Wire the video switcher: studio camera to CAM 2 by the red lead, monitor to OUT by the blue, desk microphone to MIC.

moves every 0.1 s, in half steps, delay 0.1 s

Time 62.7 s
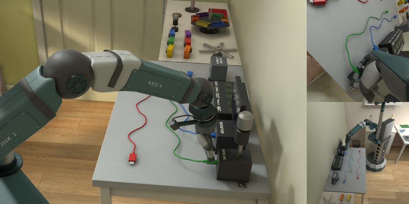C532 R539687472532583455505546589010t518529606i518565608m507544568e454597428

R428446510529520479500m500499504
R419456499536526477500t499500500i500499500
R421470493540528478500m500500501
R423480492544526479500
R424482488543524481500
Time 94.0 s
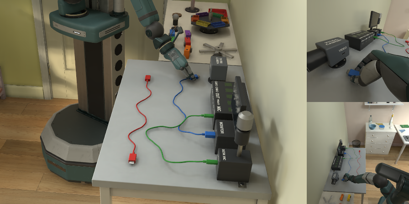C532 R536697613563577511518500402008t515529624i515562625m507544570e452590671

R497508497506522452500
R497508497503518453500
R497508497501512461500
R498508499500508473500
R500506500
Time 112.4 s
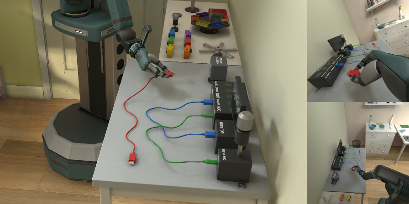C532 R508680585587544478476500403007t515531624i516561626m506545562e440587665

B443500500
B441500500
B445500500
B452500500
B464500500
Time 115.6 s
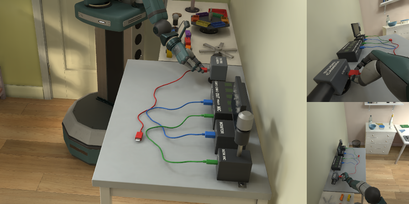C532 R544686609580558486484500401007t516531624i516561626m506545562e467595693

R508498500
hold
R502500501
R502500501
hold
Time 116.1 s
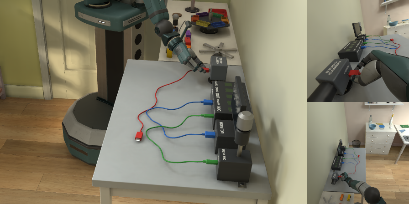C532 R545686609580558487484499401007t516531624i516561626m506545562e468595693

Rt503522492i503478491
R504500501t504526490i504474489
R506502500t504527489
R508502500500498500500i505474488
R510500501
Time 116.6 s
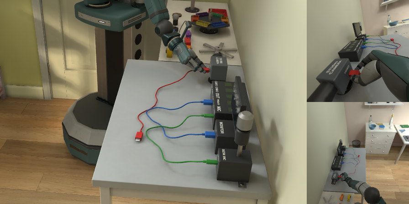C532 R546687609581558487485500401007t516531624i515561626m506545562e468596693

R512500501
R514500502500498500500
R516500503
R516502503500498500500
R518502503
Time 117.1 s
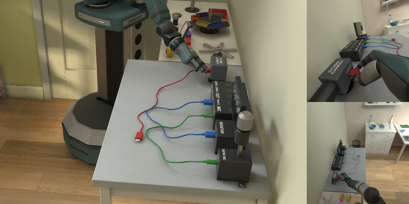C532 R547686609580558488485500401006t515533623i515562626m506545562e469596693

R522502504500498500500t504524491i505472488
R522502504t503525491
hold
R516502503
R512502501
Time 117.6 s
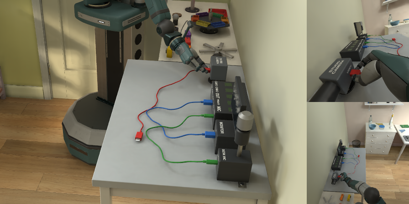C532 R547686610581558488486500401005t514534623i516563626m506545562e469596693

R508502500
R504502499498500499500
R505502497
hold
R506502500
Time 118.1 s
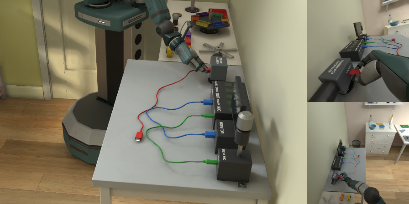C532 R547686609581558488485499401006t515533624i516562626m506545562e469596693

hold
R504502499500500500500t502522492i504474490
R502502499t501516494i502480493
R498502499t501511497i503486496
R498502501t500504499i501495499
R499502502t500499500i501501500
Rt500498500i500503500
Rt500497500i500503500
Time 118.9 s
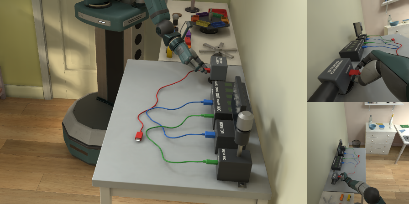C532 R547687609581558487485499401008t516531624i516563626m506545562e469596693

hold
hold
Rm500499504
R498496499i500500499m500498507
R498486499m500498508
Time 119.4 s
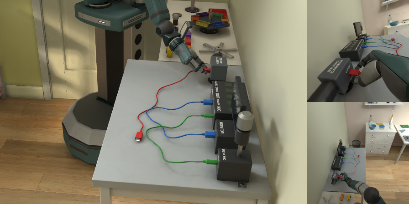C532 R547687609580558488485499401012t515528624i516566626m506544564e469596693

R491474502t500495500i500504499m500500504
R475466507499502502500i499504500m500500502
R458460517499502504500m500500502
R447456545497496512500m500499503
R445456574494488521500m500500502
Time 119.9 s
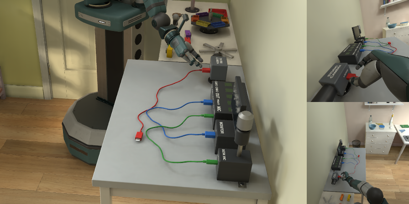C532 R540679612579560486484498401017t515524624i515570625m506543571e465590696

R454462595492482529500m500500502
R463470604491476531500m500501502
R469474608490472533500
R471474606490472533500
R474478595492474527500
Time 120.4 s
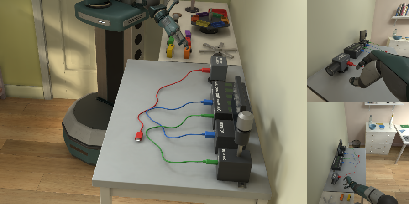C532 R528671637563577494505488401018t515524624i515570625m507543574e454573712

R483484574494480521500
R491492543498488514500
R501496517500494506500
hold
hold
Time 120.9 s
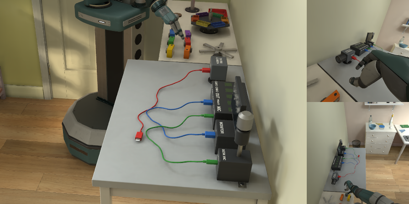C532 R524668650553585498519486403018t515524624i515570625m507543574e447566723

hold
hold
B501500500
B505500501
R498500499 B511500502
B516500503
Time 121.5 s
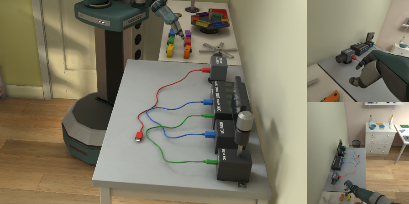C532 R524668649553585498519486403018t515524624i515570625m507543574e446566723

B522500504
B527500505
B533500506
B538500507
B543500508
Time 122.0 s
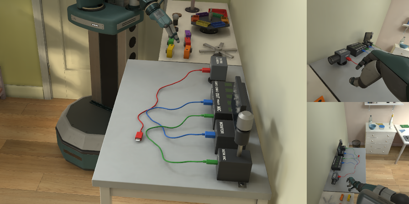C532 R518668639553585499521486403018t515524624i515570625m507543574e440566713

B547500509
B551501510
B555501511
B559501510
B563501509
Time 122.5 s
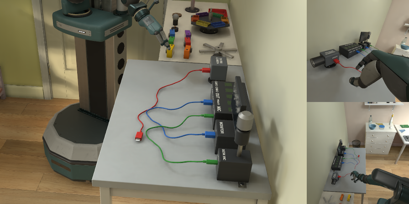C532 R507668620553585501524486404018t515524624i515570625m507543574e428566692

B566501511
B568501511
B571501512
B573501512
B574501512
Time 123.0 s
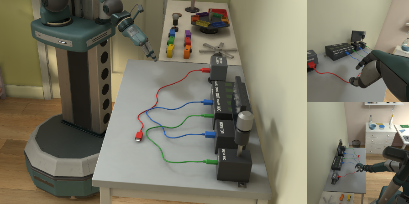C532 R494668593553585504528486405018t515524624i515570625m507543574e411566662

B575501513
B577501513
B577501513
B577501513
B575501514
